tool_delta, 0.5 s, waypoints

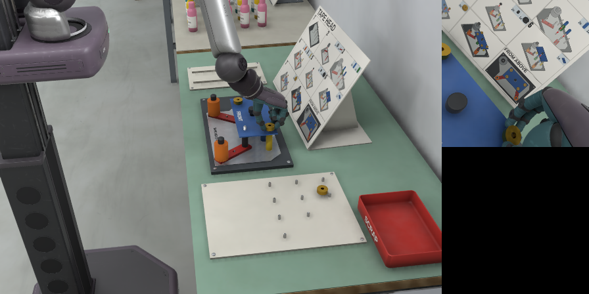R 106 755 1177, 1 100 0, 92 0 39, 18, tips 16 31 124, 25 62 125, 6 65 126, -10 40 63, -21 40 57. Base. Camera 845, -2 57 82, 100 3 0

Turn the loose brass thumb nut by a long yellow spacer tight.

R500500499500499623486t503529488i497485495m499482492r500500495l500501497 B500500500
